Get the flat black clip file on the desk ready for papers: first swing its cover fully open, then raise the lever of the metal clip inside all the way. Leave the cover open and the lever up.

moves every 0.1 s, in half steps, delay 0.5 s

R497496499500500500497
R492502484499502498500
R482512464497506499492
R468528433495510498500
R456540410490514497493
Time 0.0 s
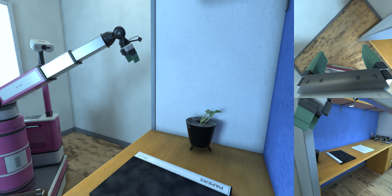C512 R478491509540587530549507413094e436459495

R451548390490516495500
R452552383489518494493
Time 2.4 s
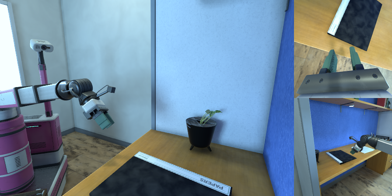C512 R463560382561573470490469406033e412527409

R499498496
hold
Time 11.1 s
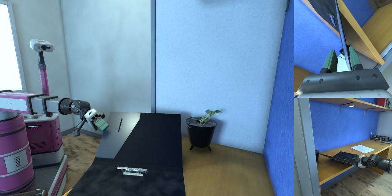C512 R454573413577545455484582555034e393552444

R479520512497476514500
R469506510499482509500
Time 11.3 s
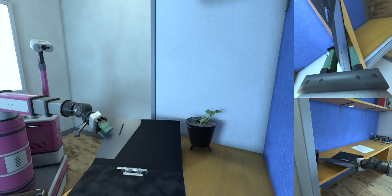C512 R455579416577551461462585536034e395554444

R463496510502486506500
R460494507503490503500
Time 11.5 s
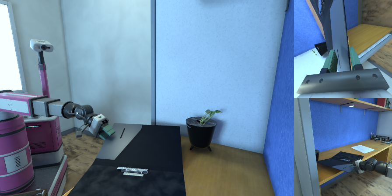C512 R456584419576557468447582521034e396556443

R472496505
hold
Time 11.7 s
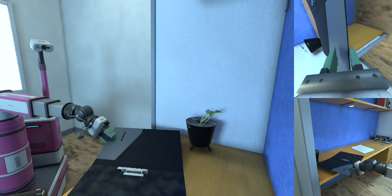C512 R455587420575561475440579514034e395557441

hold
hold
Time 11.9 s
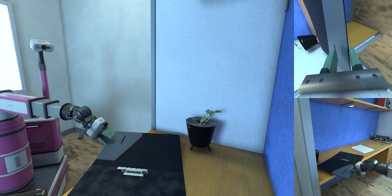C512 R452588421575563479438577510034e391556441

hold
hold
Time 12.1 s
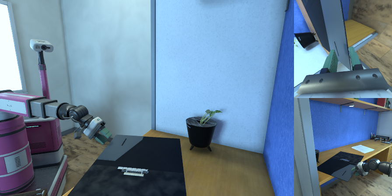C512 R448587422575564482437577509034e388555441

R499496496
hold
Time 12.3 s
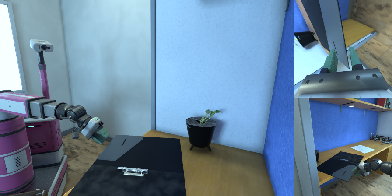C512 R448588422575564482437577509034e388555441

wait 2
R502470499
R513448499502500499494
